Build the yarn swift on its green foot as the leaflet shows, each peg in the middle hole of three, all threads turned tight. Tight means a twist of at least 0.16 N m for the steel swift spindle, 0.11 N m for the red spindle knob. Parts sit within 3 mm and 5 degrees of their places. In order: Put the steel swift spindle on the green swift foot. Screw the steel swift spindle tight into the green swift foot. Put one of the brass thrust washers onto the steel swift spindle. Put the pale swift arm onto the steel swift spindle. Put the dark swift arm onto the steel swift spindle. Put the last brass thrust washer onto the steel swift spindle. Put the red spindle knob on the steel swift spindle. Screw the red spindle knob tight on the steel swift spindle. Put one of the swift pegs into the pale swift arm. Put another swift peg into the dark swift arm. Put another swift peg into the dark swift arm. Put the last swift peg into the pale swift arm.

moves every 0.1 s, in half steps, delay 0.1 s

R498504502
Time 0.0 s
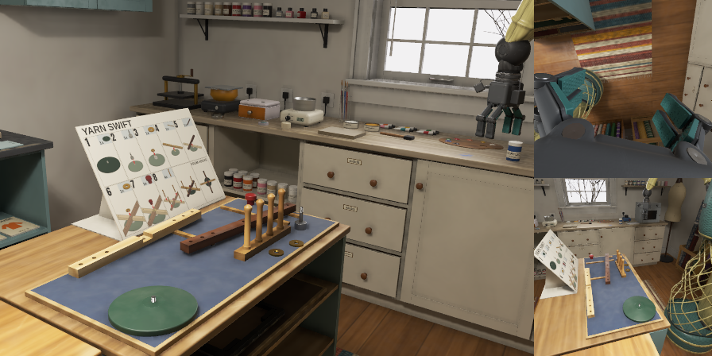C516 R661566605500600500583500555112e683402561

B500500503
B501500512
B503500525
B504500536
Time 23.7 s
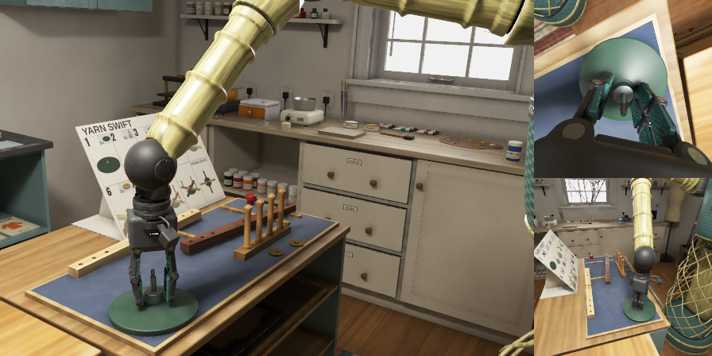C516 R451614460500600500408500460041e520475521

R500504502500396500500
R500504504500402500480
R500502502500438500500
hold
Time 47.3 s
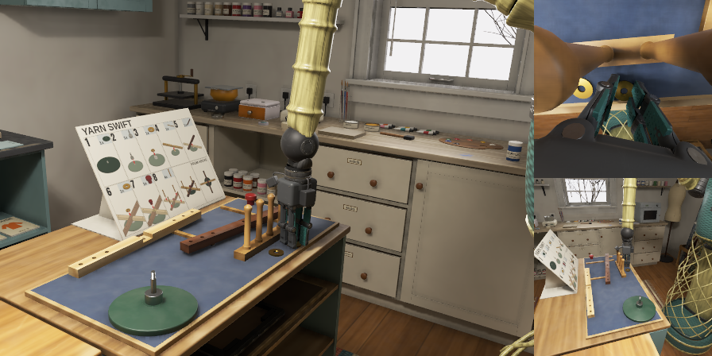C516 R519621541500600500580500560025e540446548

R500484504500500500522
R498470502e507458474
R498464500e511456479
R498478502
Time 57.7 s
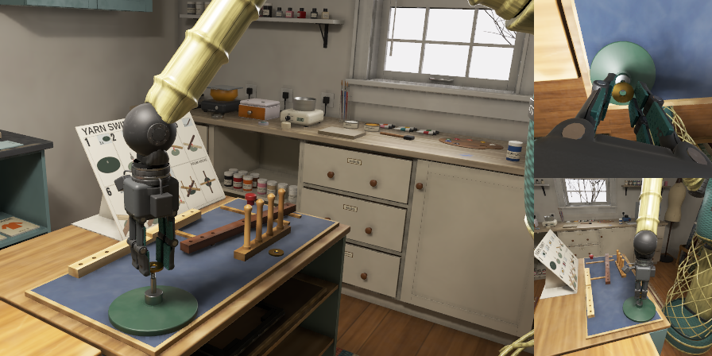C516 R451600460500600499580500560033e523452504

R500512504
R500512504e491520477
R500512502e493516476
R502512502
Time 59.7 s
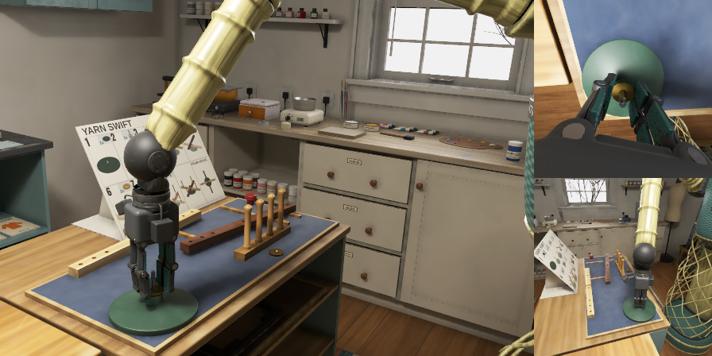C516 R451611460500600499580500560033e520461502

hold
hold
R502502504500500500513
hold
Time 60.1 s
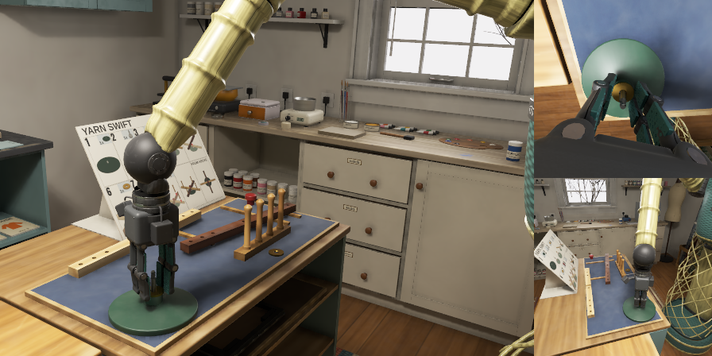C516 R451612460500600499580500560033e520461502

R500502502
hold
hold
hold
R500484504
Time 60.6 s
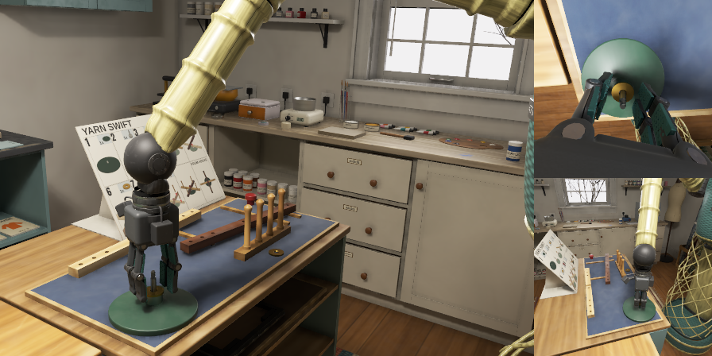C516 R451612460500600499580500560046e520461502

R500466504
R500446508500496500500e508470492
R499434516500488500495
R487440547500468500500
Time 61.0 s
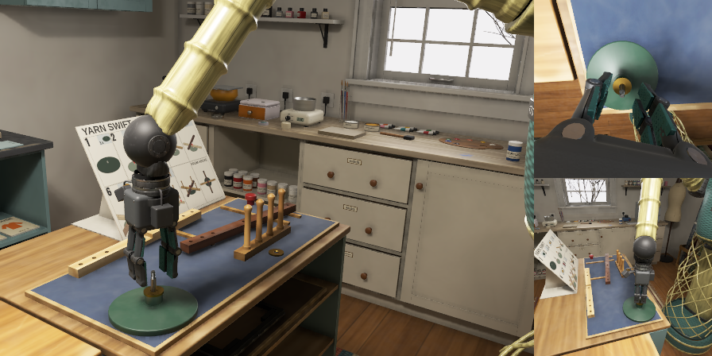C516 R451602461500600500578500562046e522456504

R480458575500446498500
R473478591500434498500
R471492597500430498500e502538568
R471502597500428498500
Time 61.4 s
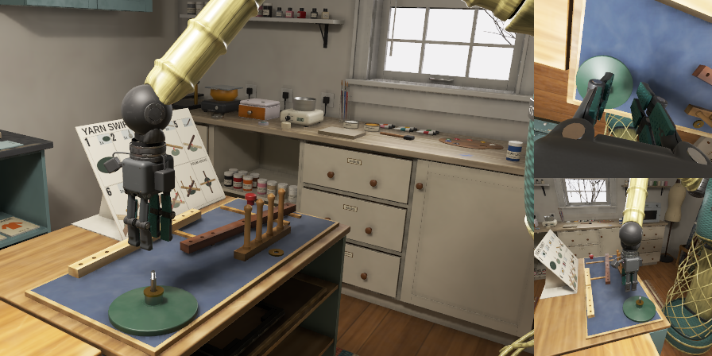C516 R446593477501600500546500589041e525453519

R473508597500428498500
R473512595500428500500
R473518595500428500500
R471522597500428500500e502556538
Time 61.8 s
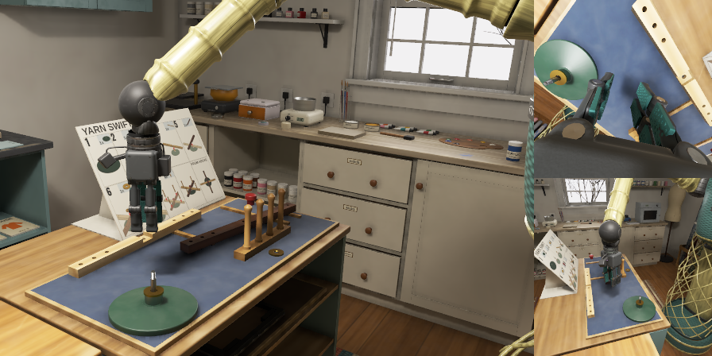C516 R440595498501600500492500600041e528463538

R473526597500428500500e500558532
R473532597500428500500e499558522
R473536593502430500500e497558514
R475540583502436500500e494562508
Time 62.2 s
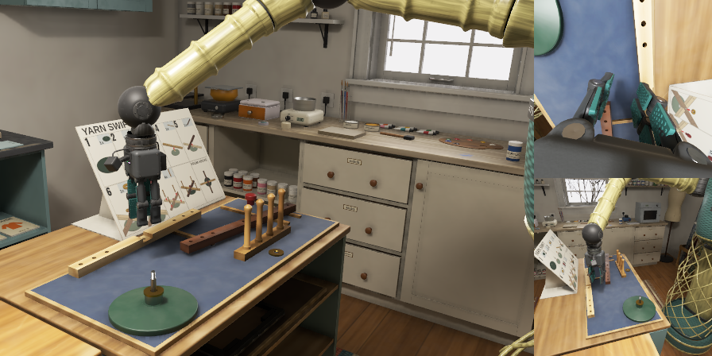C516 R434600519502600501441500581041e531476551

R478542571500444500500e490554495
R485542549500460500500e487544485
R490536530502478500500
R495524514502490502500
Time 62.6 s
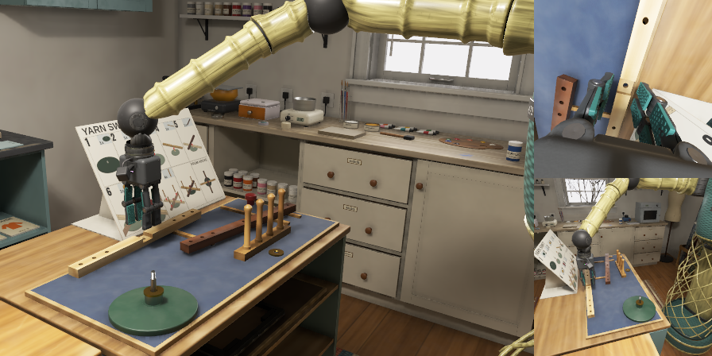C516 R430609533502600502416501554041e532490555

hold
hold
R500502502
hold
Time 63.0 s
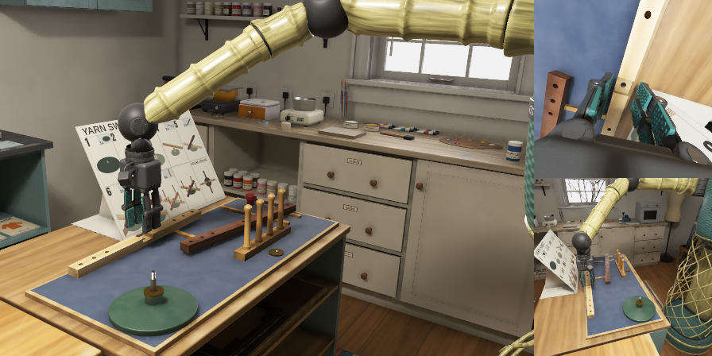C516 R430611533501600502415500552041e532492555

hold
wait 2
R500520502
R500538502
R500542502
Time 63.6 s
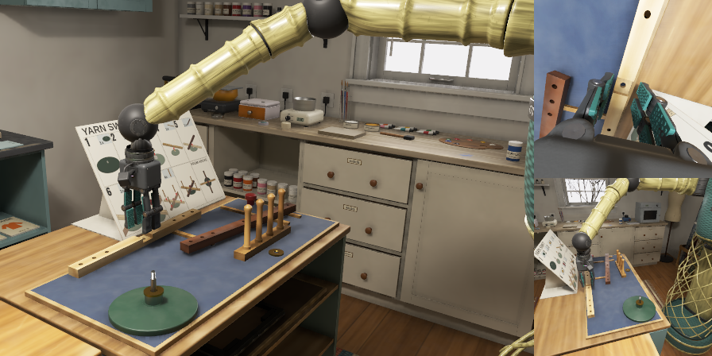C516 R430612533501600502415500552041e532493554

R500536502
R500520500
R500506500
hold
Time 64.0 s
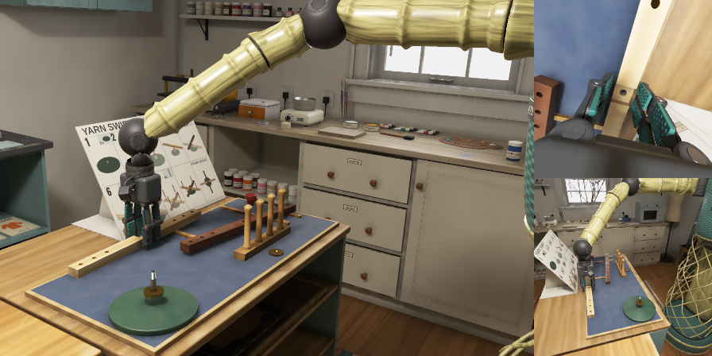C516 R430619534501600502415500552041e531498553

R500504502498500500478
hold
hold
hold
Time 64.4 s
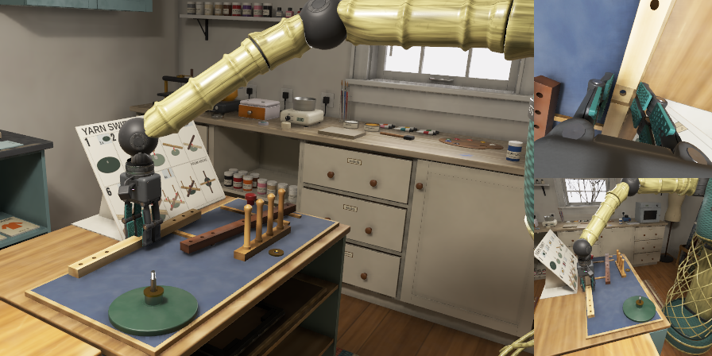C516 R430619533501600502415500552041e531498553

hold
hold
hold
hold
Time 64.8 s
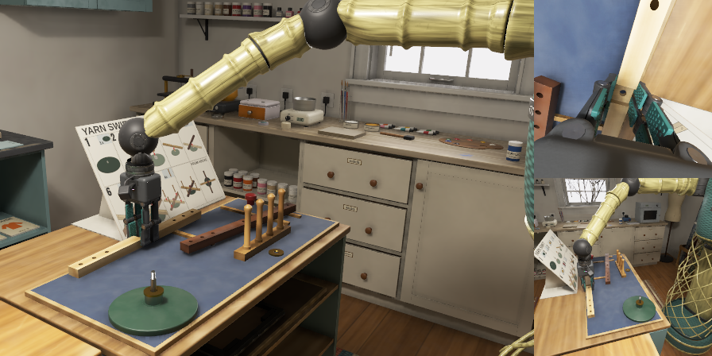C516 R430619533501600502415500552030e531498553

hold
hold
R502488498
R505472488
R512454461e491448481
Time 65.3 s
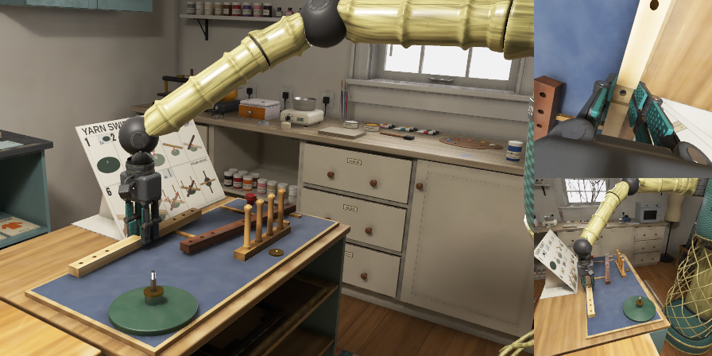C516 R430618533501600502415500552030e531497553

R522446429e489438475
R527450409e486434463
R530458400e484440455
R532466396498500500500e479450449
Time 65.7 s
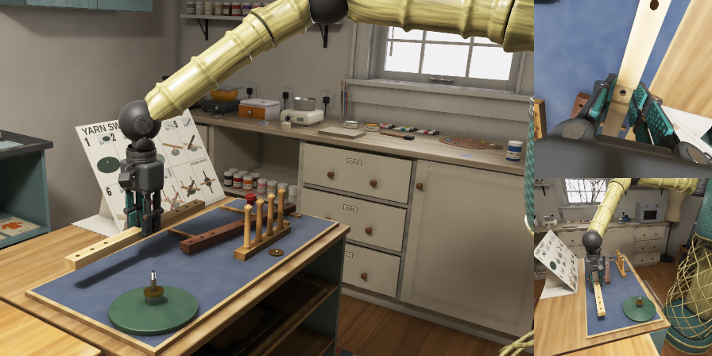C516 R435606516501600502415499552030e531485552

R532470394e479450441
R534472392e478458437
R534476392498500500500
R532480392
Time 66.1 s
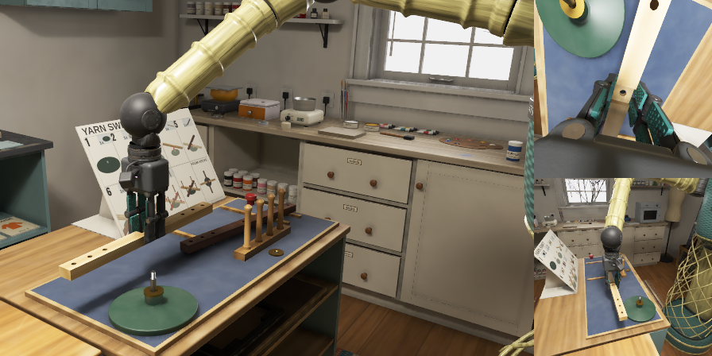C516 R442599492500600501415499552030e529474545

R532482394496500500500
R532490400e474484422
R527496409e476492425
R522506433e478502433
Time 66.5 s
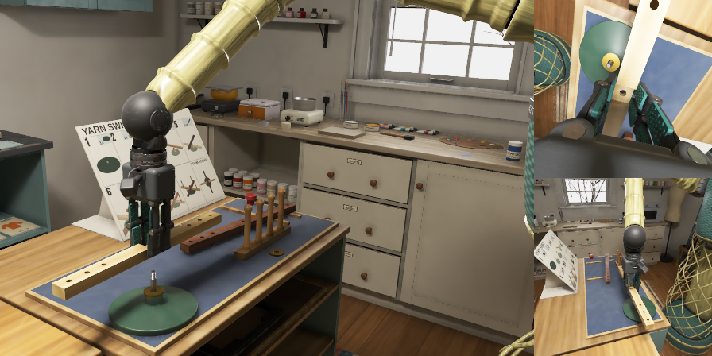C516 R448596471500600500415500552030e526466534

R514512457
R507512480
hold
hold
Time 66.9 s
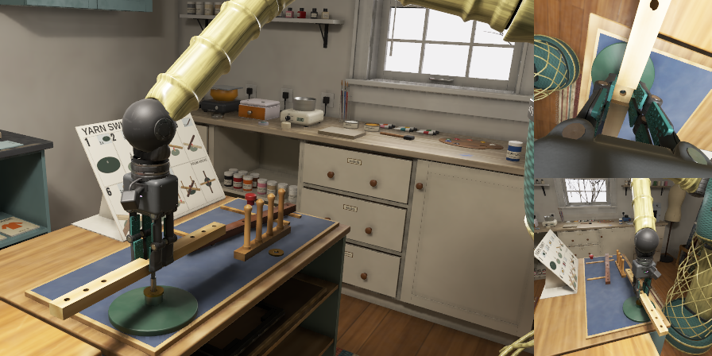C516 R451597459500600500415500552030e524466528

hold
hold
R500502502
R500504502500502500500
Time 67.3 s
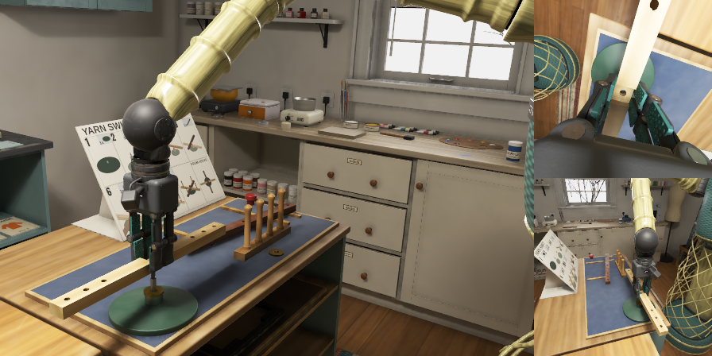C516 R451597460500600500415500552030e524466528

R500508504
R500510504
R500512502
R500512502
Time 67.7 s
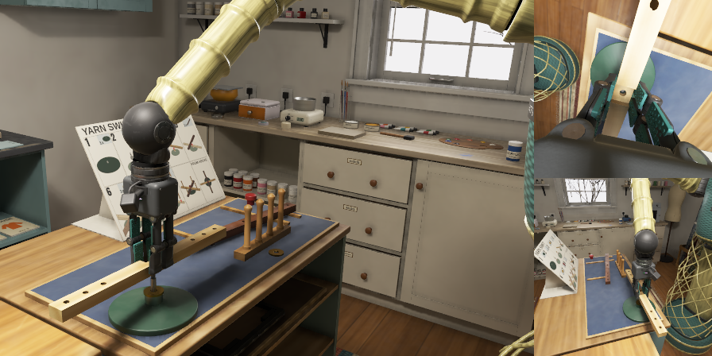C516 R451599460500600500415500553030e523467528

R502510502
R502510502
R500512502
R500512504
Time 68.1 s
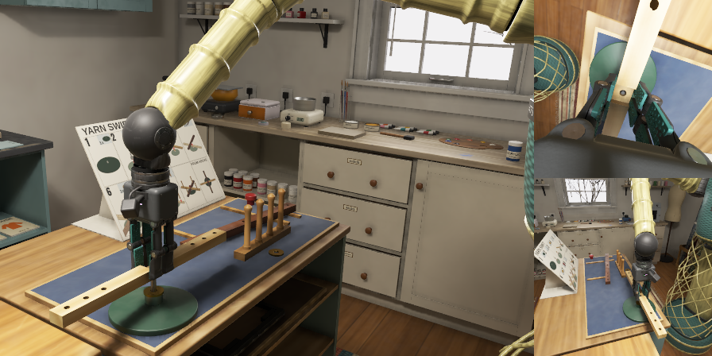C516 R451601460500600500415500553030e523469527

R500512504
R502512502
R502512502
R502514502
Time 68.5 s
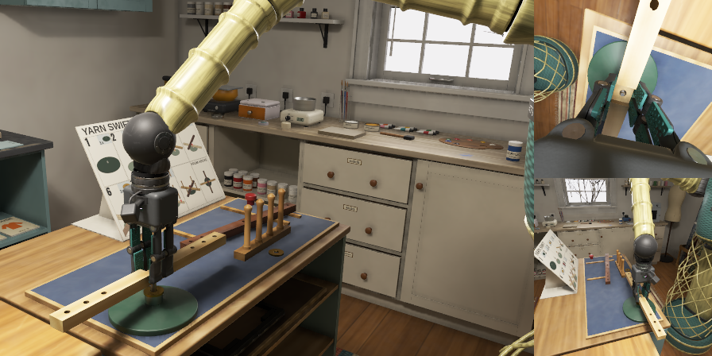C516 R451603460500600500415500553030e523470527

R500512502
R500512502
R500512502
R500510502
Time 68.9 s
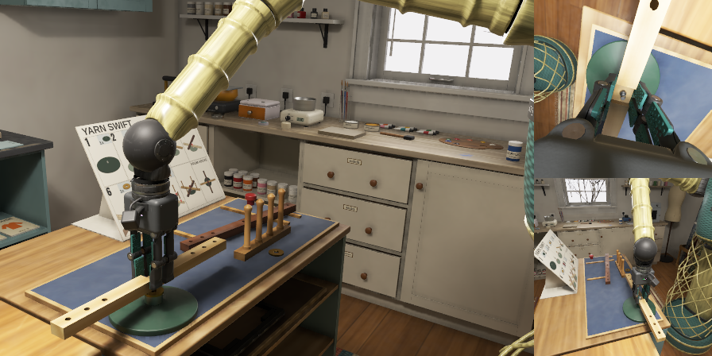C516 R451606460500600500415500553030e522472526

R500510502
R500512502
R500512502e489520475
R500508502e489518475
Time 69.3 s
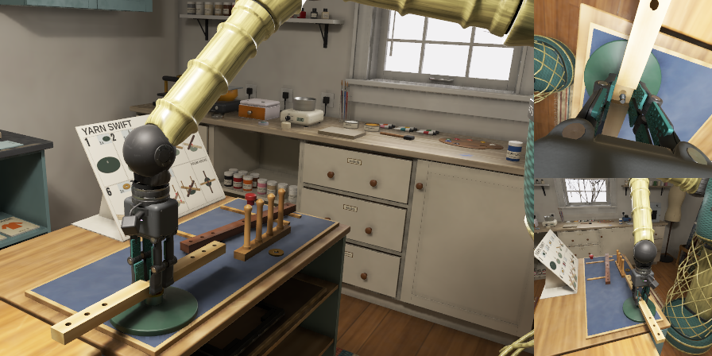C516 R451608460500600500415500553030e521473525

R500506502e490512471
Re492506471
R502504502
hold
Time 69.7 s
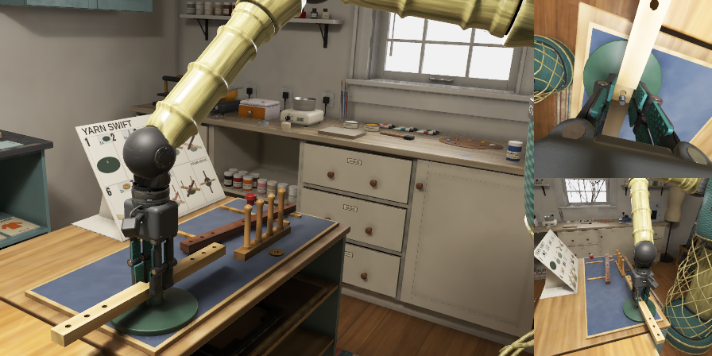C516 R451609460500600500415500553030e521475526

hold
R500504502500500500510
hold
hold
hold
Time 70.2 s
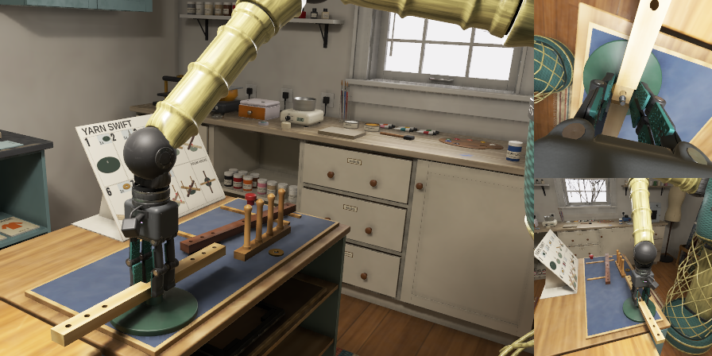C516 R451609460500600500415500553040e521475526

hold
hold
R502486502
R502466506
R507442522
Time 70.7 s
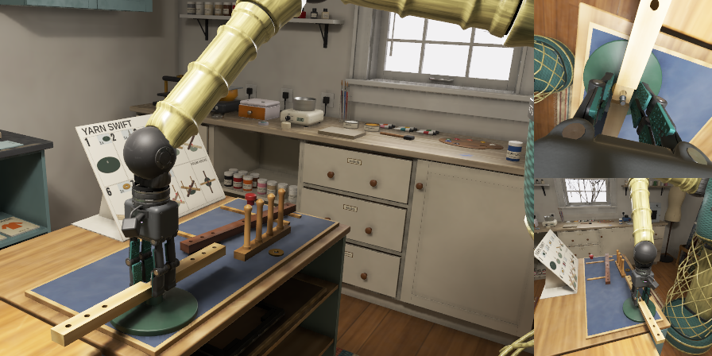C516 R451608460500600500415500553040e522474526

R513428547500502500500
R524436577500504498500e526452540
R532456602500504498500e531464556
R536480616498506498500
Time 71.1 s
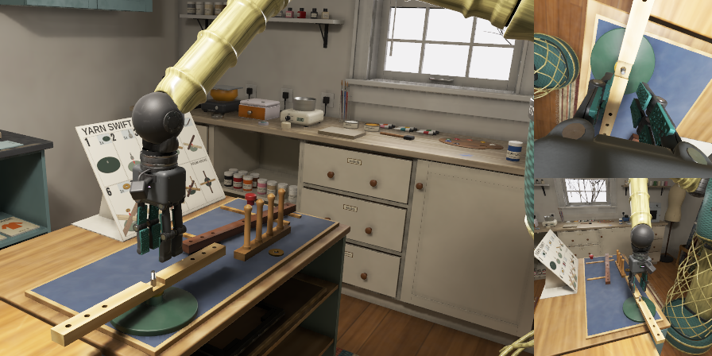C516 R454594469500600500416500554040e527462535

R535494618
R536502616500504498500e531486550
R536508616502506500500e531490550
R536516616500506500500e529496546
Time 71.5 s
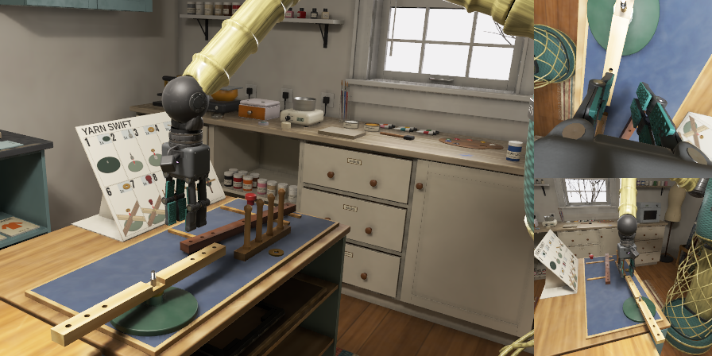C516 R462591494500600499418500557040e538457554

R536522616500506498500e530498542
R536526616e528504540
R534528612500504500500e528508540
R534534610500506500500e526510536
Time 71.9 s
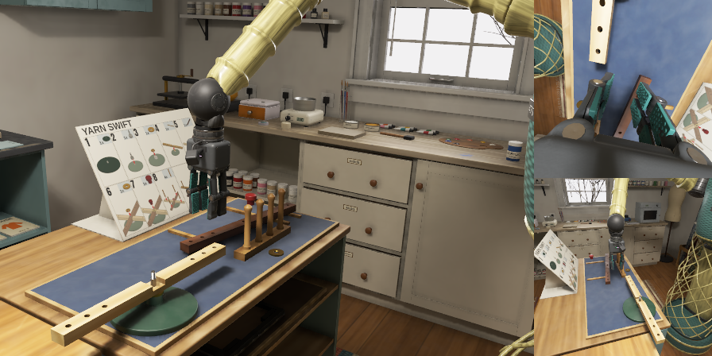C516 R470595519500600500420500560040e549458569

R534540608500506498500e524512531
R530546600502504498500e517514523
R525548586502504500500e511520519
R517544559e500516506
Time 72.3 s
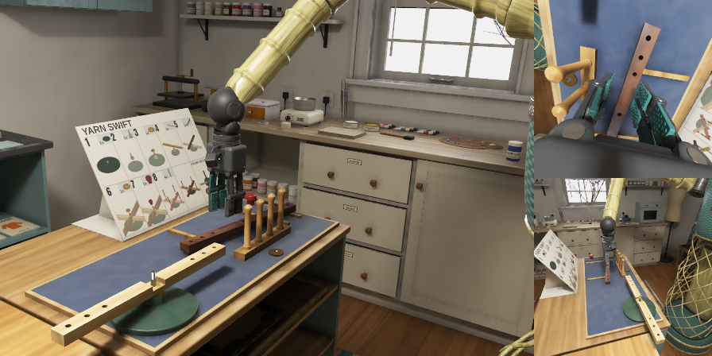C516 R478603542500600500423501563040e558463581

R504538532
R497526512
R490514499
hold
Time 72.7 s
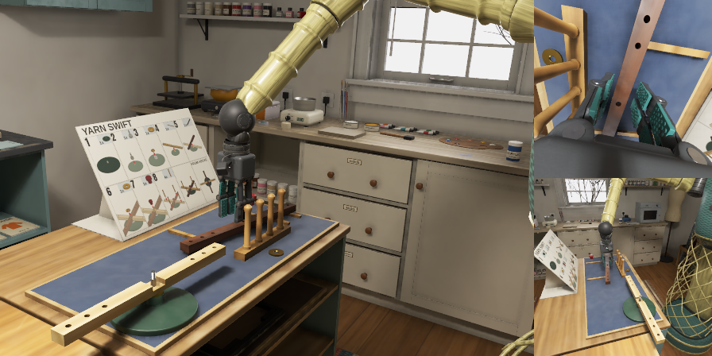C516 R482610553500600499424500565040e559468584

hold
hold
hold
hold
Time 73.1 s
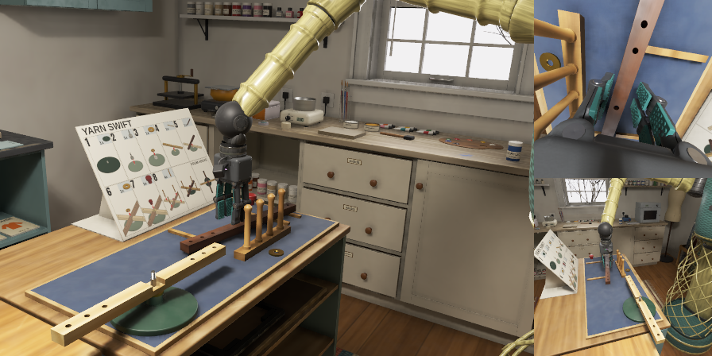C516 R480610550500600501424500564040e557469582

hold
R507504510
R507502512
R507502514
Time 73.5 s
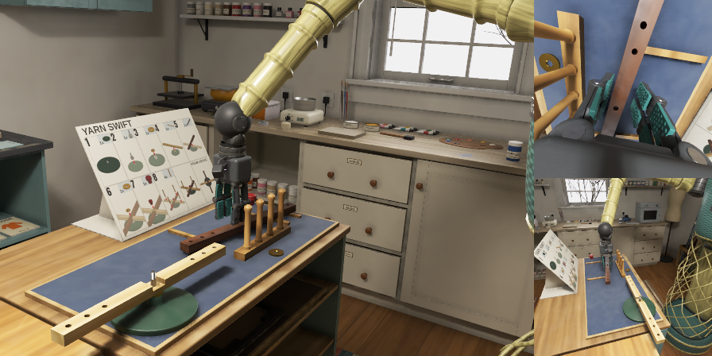C516 R480610551500600501424500564040e559468584

hold
R500506506
hold
hold
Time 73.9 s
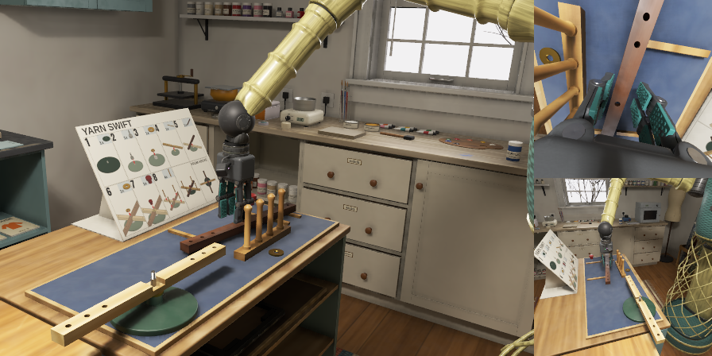C516 R482610553500600500424500565040e560468585

hold
hold
hold
hold
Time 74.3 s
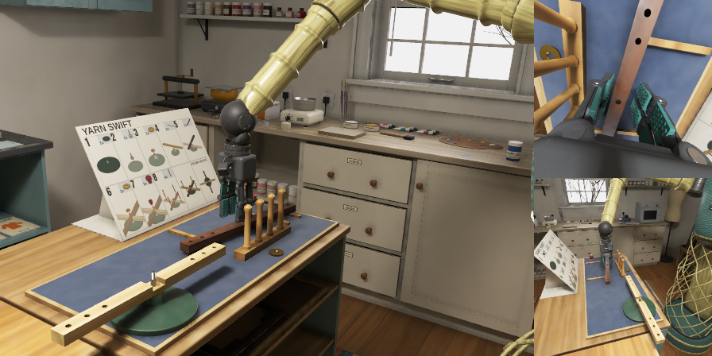C516 R482610553500600500424500565040e558469583

hold
hold
hold
hold
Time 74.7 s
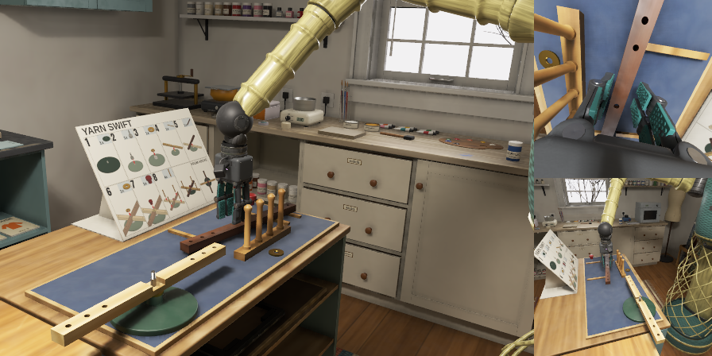C516 R481610552500600501424500564040e558468583

R500504504
R496504500
R492504498
hold
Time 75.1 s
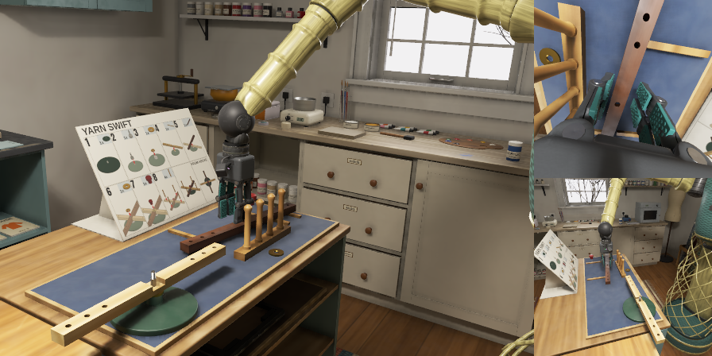C516 R482610552500600500424500565040e558468583

hold
hold
hold
hold
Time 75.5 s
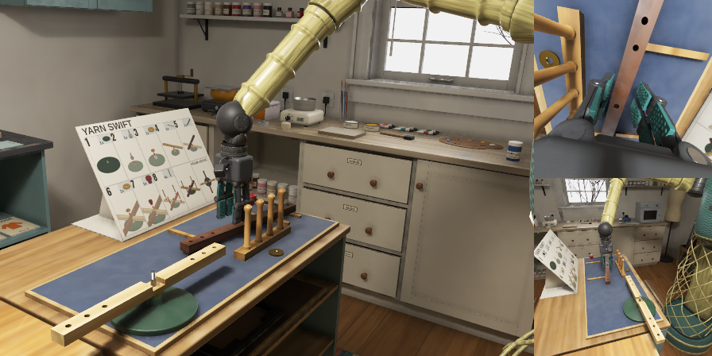C516 R481610552500600500424500564040e557469582

R500504504
hold
hold
hold
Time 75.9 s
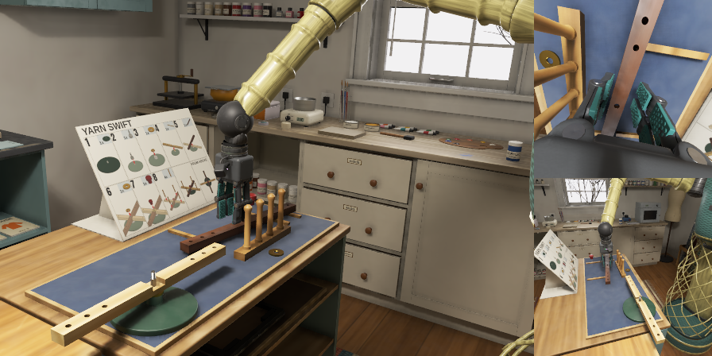C516 R481610552500600500424500565040e557469582

hold
hold
hold
hold
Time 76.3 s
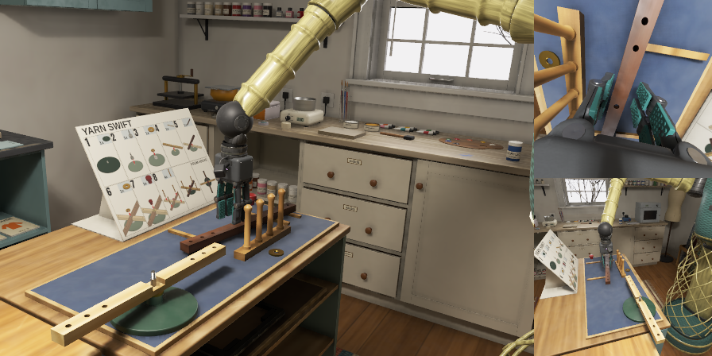C516 R481610552500600500424500564040e557469582

hold
R496504500
R494504498
hold
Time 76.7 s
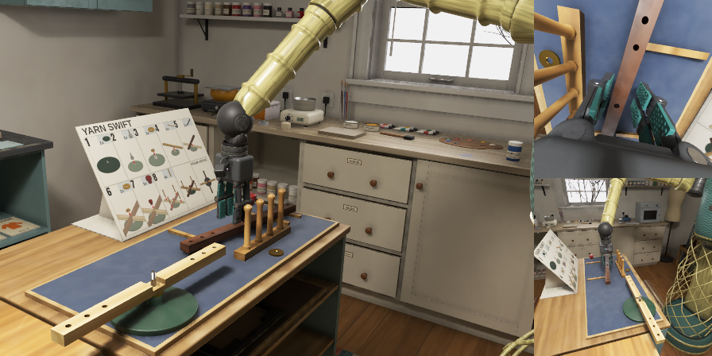C516 R481610552500600500424500565040e557469582

R496504502
hold
hold
R496512500
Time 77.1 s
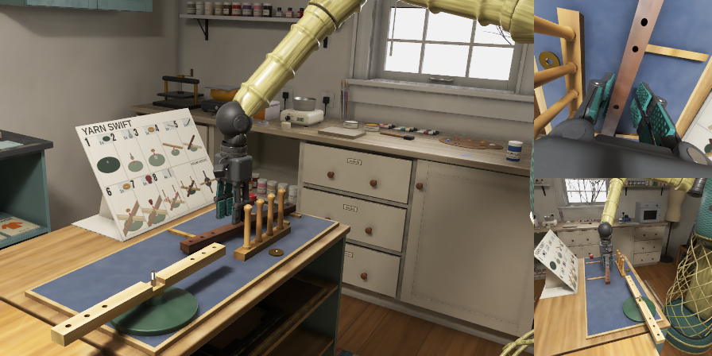C516 R481610551500600500424500565040e556469582

R496522500
R496534502
R496538502
R498534502
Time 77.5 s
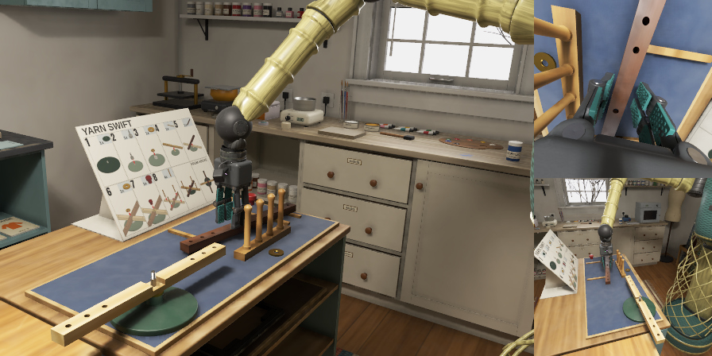C516 R480614551500600500424500565040e555471581

R498522502
R498510502
R498506500
hold
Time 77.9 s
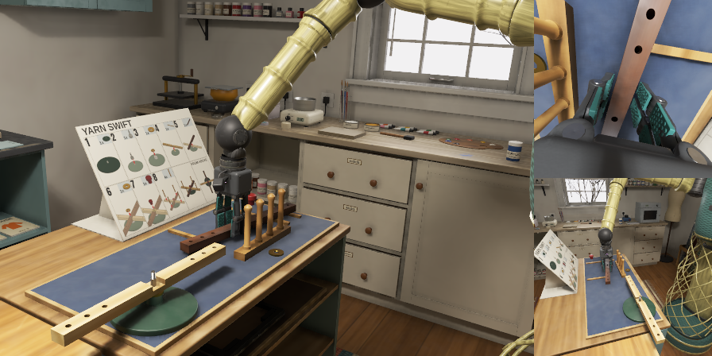C516 R480619551500600500424500565040e553474580

R498504502500500500479
hold
hold
hold
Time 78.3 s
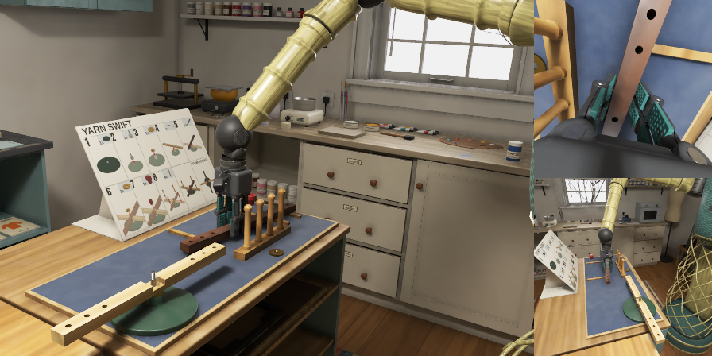C516 R481619551500600500424500565034e553474580

R496504502
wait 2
R498488502e517474511
R498466502
R496432502
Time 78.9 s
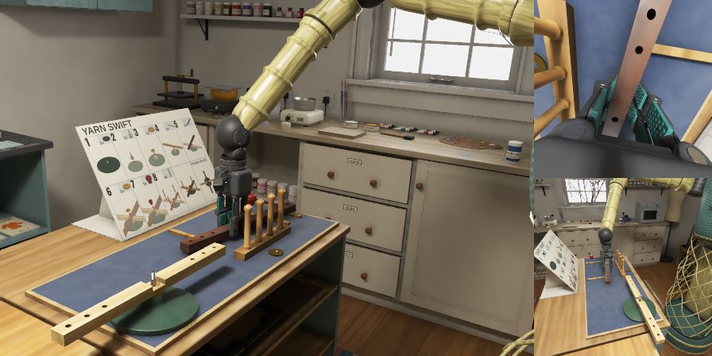C516 R481618551500600500424500565030e554474581

R496404498500502498500e541422514
R491392485500508498500e542416508
R482396467500516498500e527416491
R469414440500528498500
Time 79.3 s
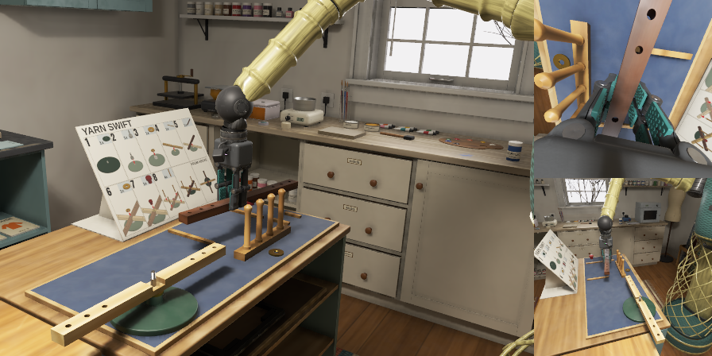C516 R480601551500600500425500566030e560461583

R459436416500538498500
R451458401500546498500e464444432
R448476395500550500500e456460425
R448492395500550500500
